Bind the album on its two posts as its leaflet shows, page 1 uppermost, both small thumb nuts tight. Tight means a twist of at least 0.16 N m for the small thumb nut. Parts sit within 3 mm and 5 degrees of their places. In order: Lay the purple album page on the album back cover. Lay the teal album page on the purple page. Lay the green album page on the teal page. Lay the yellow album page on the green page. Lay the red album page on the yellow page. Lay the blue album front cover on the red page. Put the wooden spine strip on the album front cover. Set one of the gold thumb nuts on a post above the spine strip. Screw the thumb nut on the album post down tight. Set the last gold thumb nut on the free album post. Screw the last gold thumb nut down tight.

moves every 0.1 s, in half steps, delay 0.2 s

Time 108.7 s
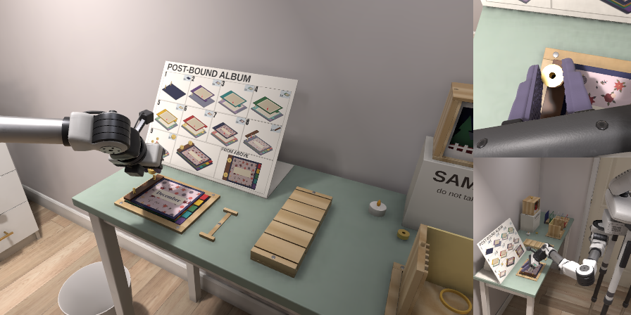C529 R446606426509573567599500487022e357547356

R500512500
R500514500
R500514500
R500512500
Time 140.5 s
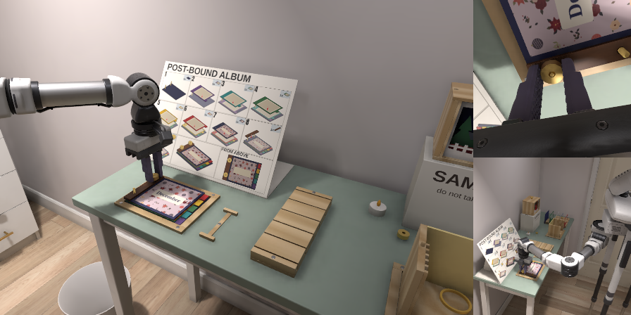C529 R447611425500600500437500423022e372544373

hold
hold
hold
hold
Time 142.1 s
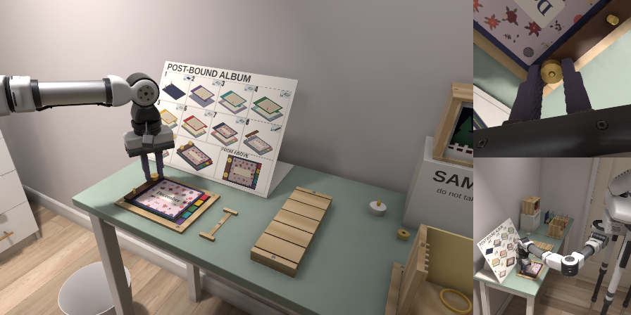C529 R447611425500600500410500456021e372543373

R500500500500504500500
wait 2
R500500500500502500510
R500500500500502500509
hold
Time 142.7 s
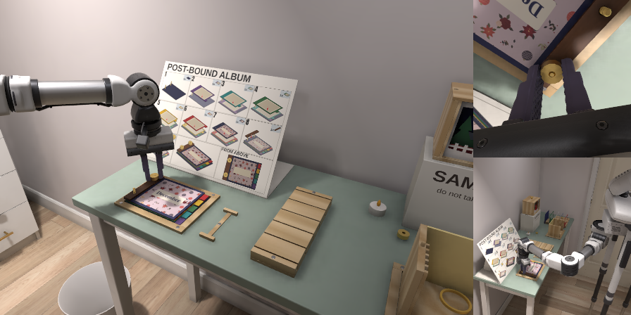C529 R447611425500600500407500464021e372543373

hold
R501492498498500501505
R505478496498496499500
R523466492495488497500
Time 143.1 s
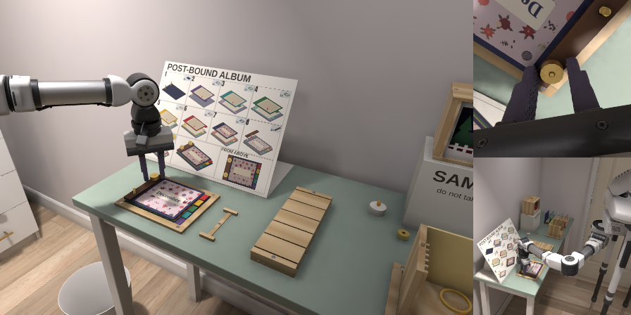C529 R447611425500600500406500465030e372543373

R547462483493480496500
R581470469488470495500
R609484457485462492500
R628496452484458488500e561528539
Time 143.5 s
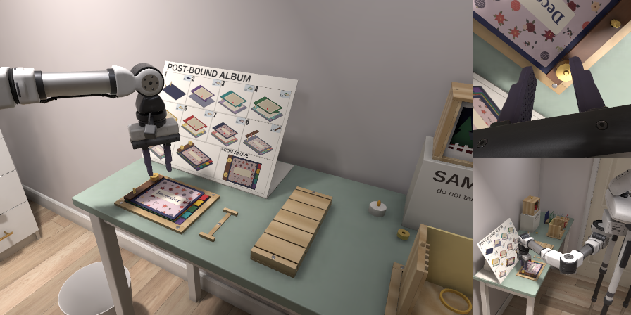C529 R453604422502600497410501456036e374541375

R634500450486458485500
R634500450486458485500
R632500451487456485500
R632498453487456485500
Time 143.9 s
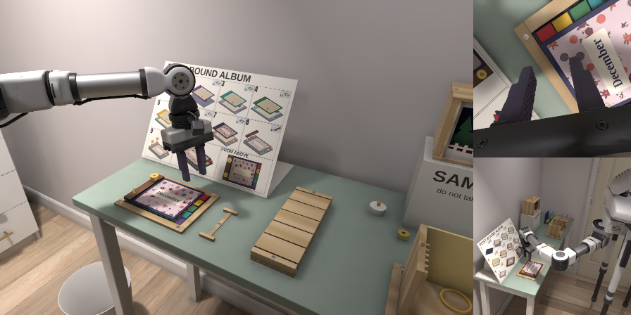C529 R478603413513599488426501432036e386544382

R634498452487456483500
R635498454489456482500
R633498457491456482500
R633498457493456481500
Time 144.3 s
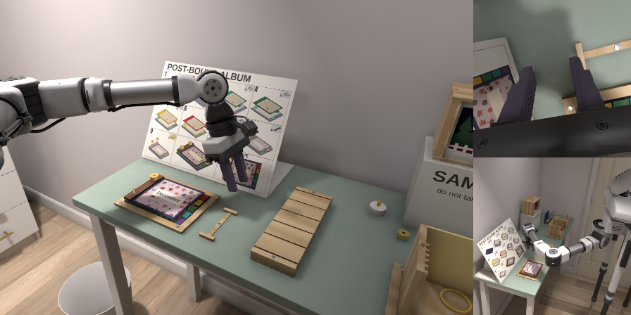C529 R505603403527595486450501413036e399549388

R633498457497456480500e577524514
R634498459498456480500
R634498459500456477500
R634496461500456477500
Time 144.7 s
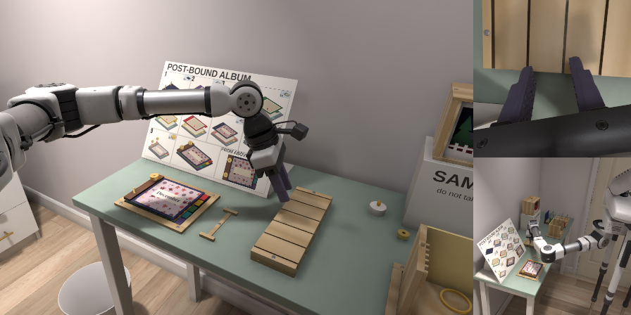C529 R532603394542590492478501402036e414552392

R634496461500456479500
R633498463500456479500
R629500464502458479500
R617506465503460481500
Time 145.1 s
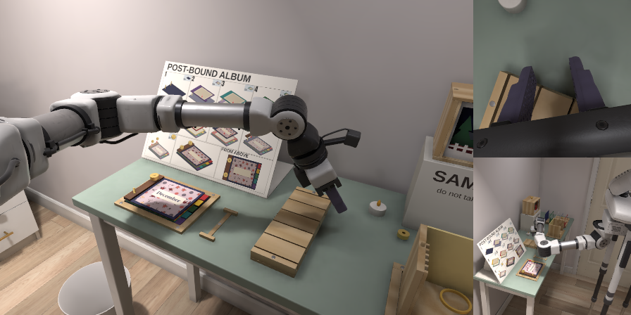C529 R559602386555583506509501400036e433556393

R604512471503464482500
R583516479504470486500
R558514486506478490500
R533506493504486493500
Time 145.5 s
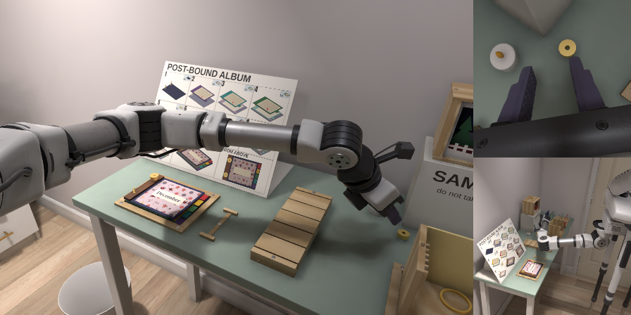C529 R581604378561576521534499406036e455560389

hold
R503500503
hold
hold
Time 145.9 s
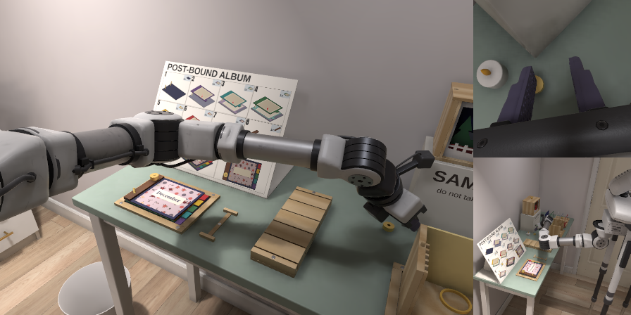C529 R587605377562573528542499409036e463563385

R494500508499492502500
R488500516498482507500
R479500529495468512500
R474500534492460515500
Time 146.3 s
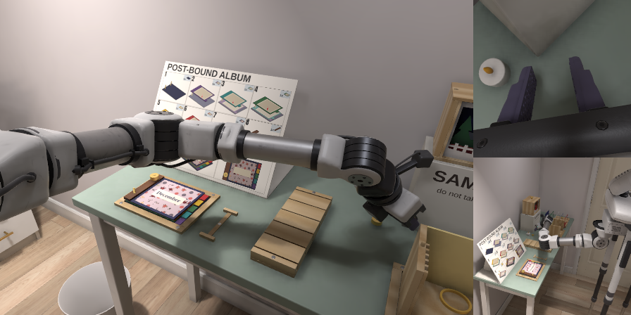C529 R587605377561574529543499410036e463563385

R476500532491462513500
R483500521494472508500
R491500511497486505500
hold
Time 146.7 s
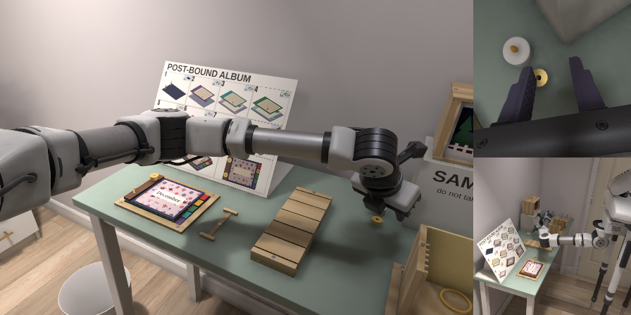C529 R582605384546580539565499424036e467561384

hold
hold
R497500503500492500500
R493500504500484500500
R490500507500472500500
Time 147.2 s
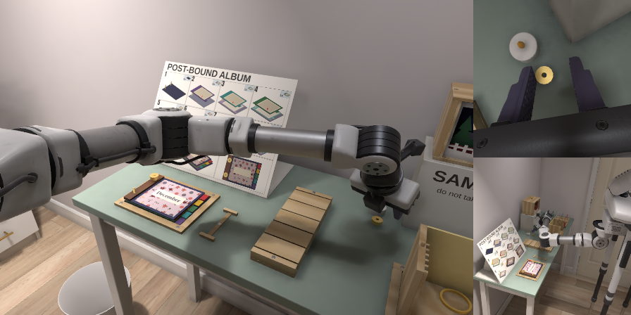C529 R581605385543581540568500427036e468561383

R486500510502462499500
R488500510502466499500
R491500507500476500500
R495500505501486502500
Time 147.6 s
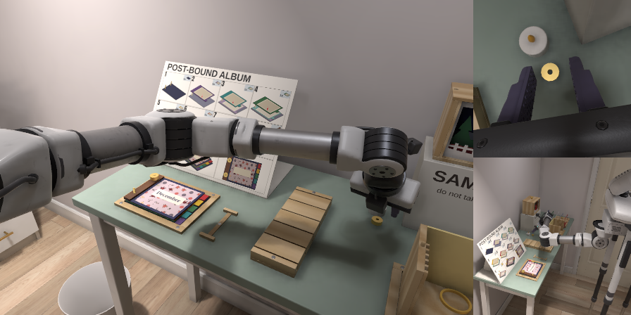C529 R579605386536581547580500440036e470561382

R498500501
hold
hold
hold
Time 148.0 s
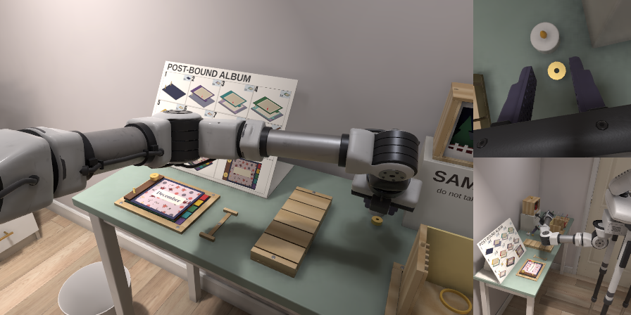C529 R578605387529581551586500450036e473561381

R502516501
R505532503
R505544505
R504542505
R503532503
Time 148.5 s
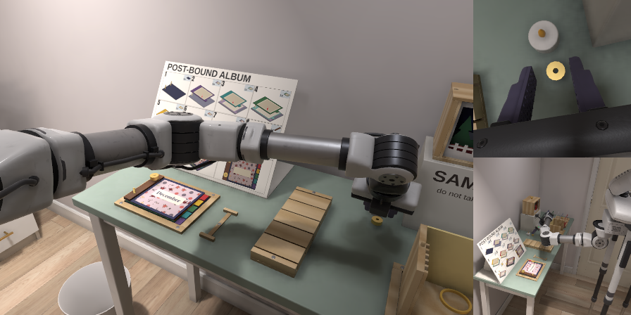C529 R579608387529581551586500449036e473562380

R501522502499500498464
hold
hold
hold
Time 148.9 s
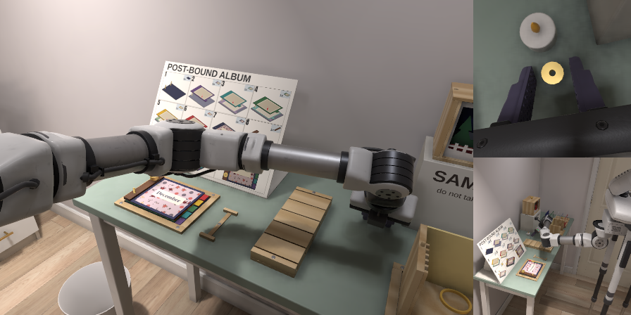C529 R579615388530581551586500449036e473565379

hold
hold
R500498500
R498486501
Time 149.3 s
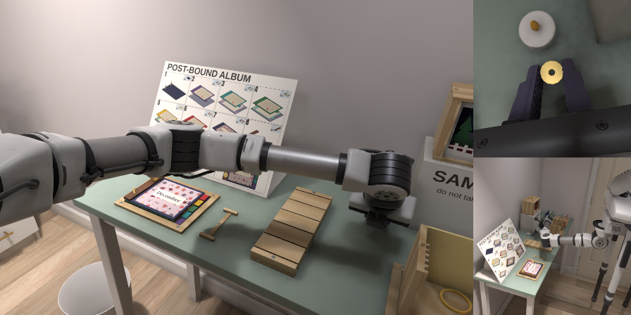C529 R579615388530581551586500449022e473566379

R490470503
R467454507500496500500
R439448511498492501500
R406454514498490501500
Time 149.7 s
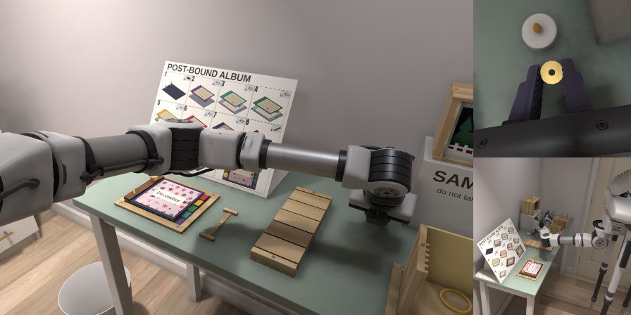C529 R579613388530581551586500449021e472564380

R384466518501488502500
R369482522501488502500
R365492521501488502500
R365498521501486502500e384504522
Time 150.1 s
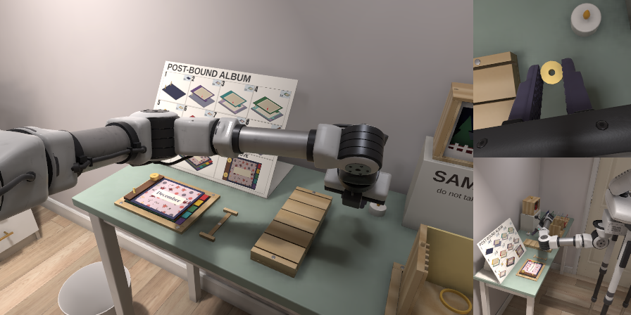C529 R562604391527581552589499455021e459563387

R365500521499486502500e383484518
R363502522499486502500e378480511
R363500522498488501500e375486499
R364502519500488500500
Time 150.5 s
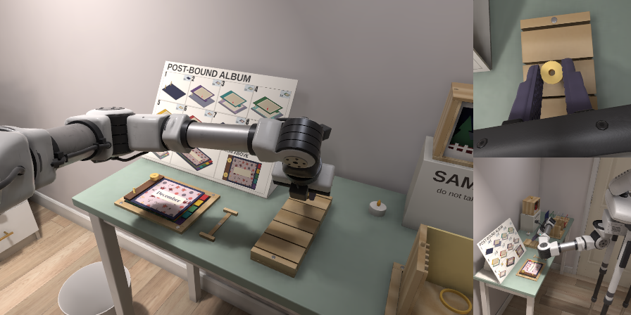C529 R536602395522581555593500462021e436563391

R365502521500486500500
R365500521501486502500
R365500521499486502500
R365500521498488501500
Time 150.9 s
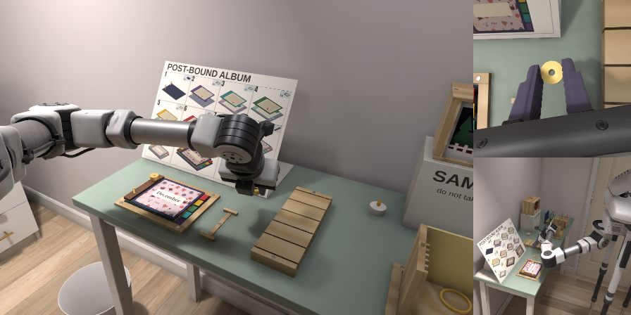C529 R509602399518581556595499470021e410561389

R365502521498488501500
R364502519500488500500
R367500520500486500500
R369500520500486500500
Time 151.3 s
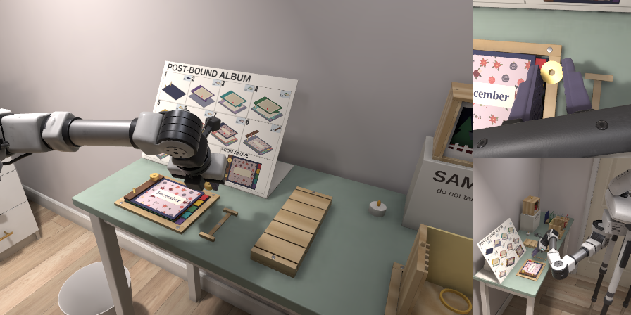C529 R482602404513581557598500478021e383560379

R373502521501488502500
R384506518501490502500
R400510515500490500500e436482410
R426510510500492500500
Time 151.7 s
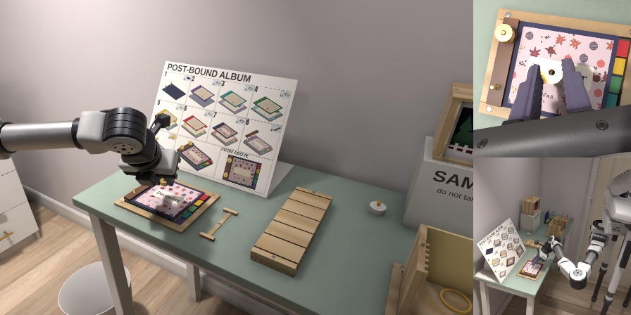C529 R455603408508581558599500487021e361558359

R450506508
R476504504
hold
R500500500500498500500
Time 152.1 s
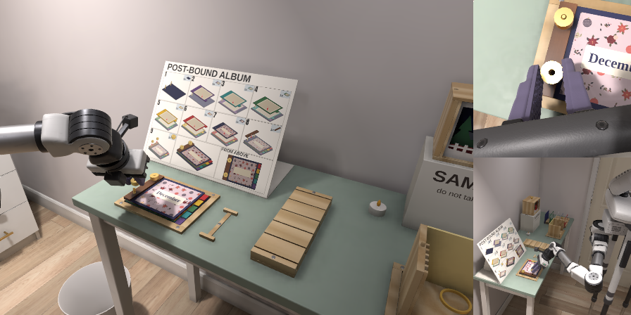C529 R439604410505581559600500492021e351555344

hold
hold
hold
R500502500
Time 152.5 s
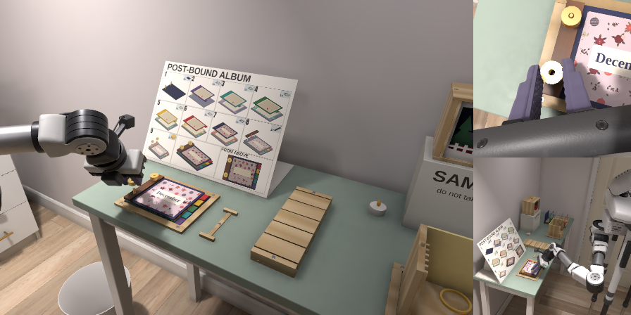C529 R438605410504581559600500493021e350555344

R502506499
R501510498
R501512498
R499514498
R498514501
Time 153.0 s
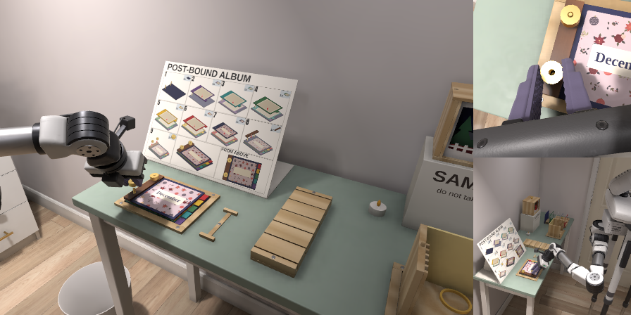C529 R438606410504581559600500493021e351556344

R500512500
R500510500
R500512500
R500512500
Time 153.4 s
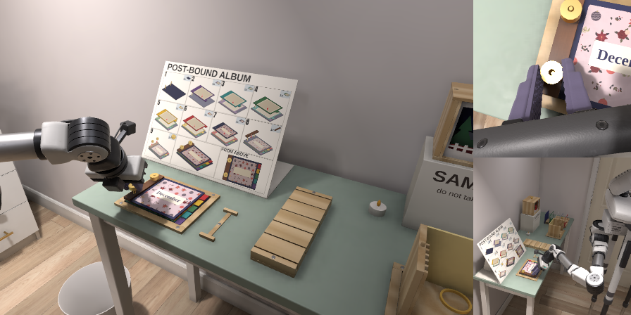C529 R438608410504581559600500493021e351557343

hold
R500500500
hold
hold
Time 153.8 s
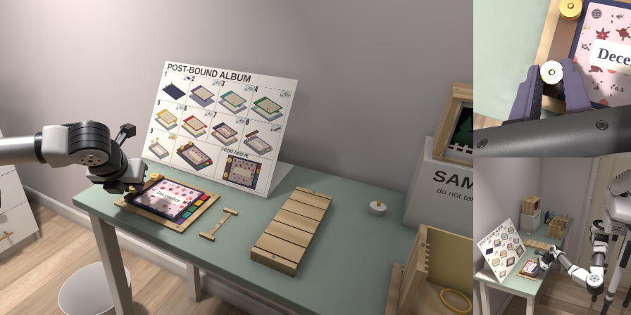C529 R438609410504580559600500493021e351558343

hold
hold
hold
R500500500500500500512
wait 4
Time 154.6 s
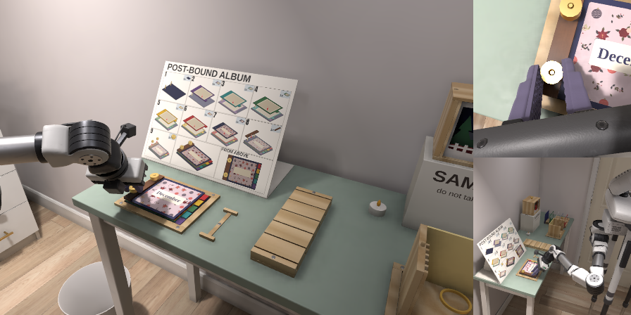C529 R438609410504581559600500493021e351558343

hold
R500500500496492499500
R500500500490476501500
R500500500485460500500
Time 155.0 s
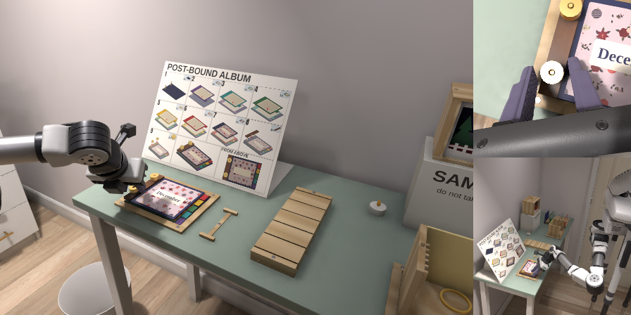C529 R438609410504581559600500493033e351558343

R498500501483448499500
R498500499478438496500e548524561
R497502497476430494500e548496568
R499502496476424490500e542456567
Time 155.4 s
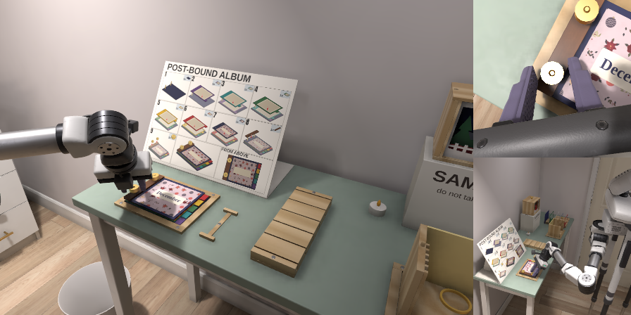C529 R438609410489586549598499522033e356561351

R499502498478420487500e531426560
R499500498479418483500e520426542
R499500498480416479500e513450523
R502500499485418475500
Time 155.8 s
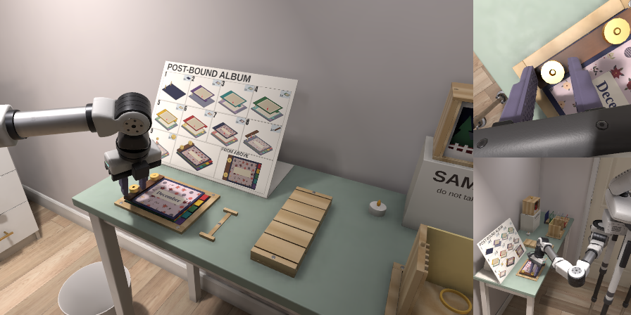C529 R438610410477594525573500568033e364555364

R502500499489422476500
R502502499491426475500
R500502500494432477500
R500502500498442480500
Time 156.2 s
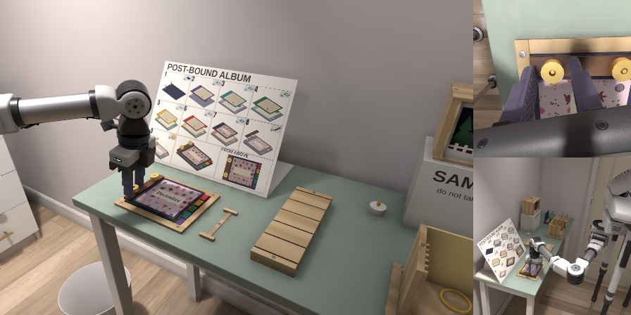C529 R438610409484598506532499595033e366552366

R500502500501450483500
R500500500501464489500
R500500500500482494500
hold
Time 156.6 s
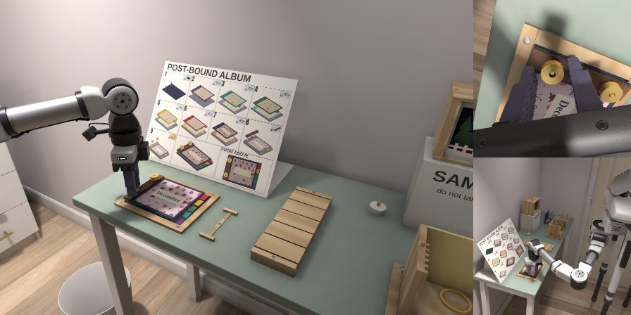C529 R438610409499600500486500599033e363559361

hold
hold
R501500502500500500466
hold
hold
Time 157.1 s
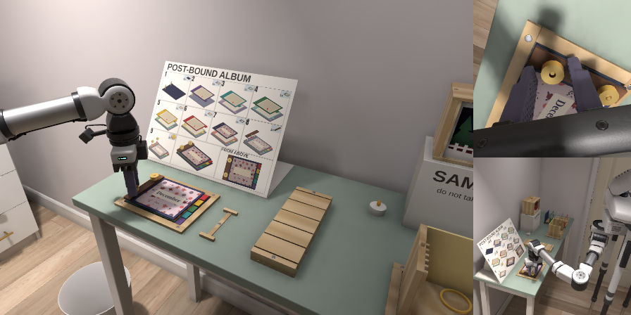C529 R438610409500600500482500598033e362560359

R502500499500508500500
R500500500500546500500
R500500500500588500500
R500500500502612499500
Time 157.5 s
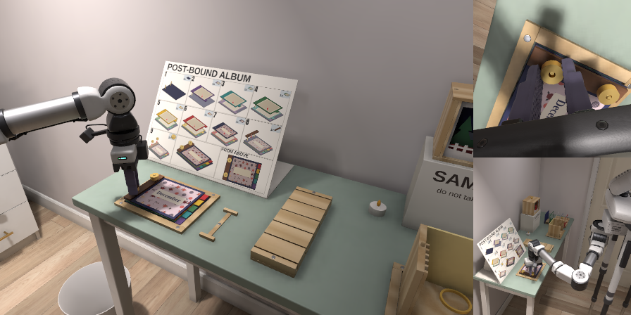C529 R438610409500600500486500599022e362560360

R500500500502618499500
R500500500500618500500
R500500500499620498500
R500500500501618498500e498486501
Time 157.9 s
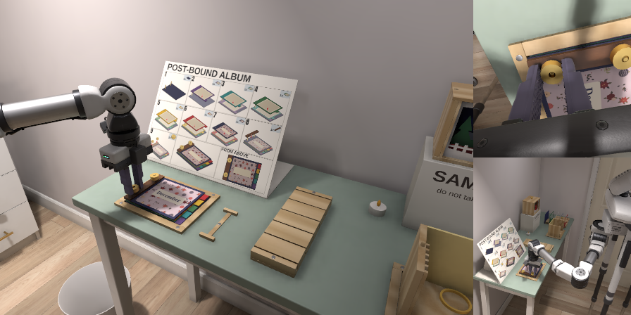C529 R438610410500600500558500582022e361555360

R500500500501618498500
R500500500501618498500
R500500500499620498500
R500500500499620498500
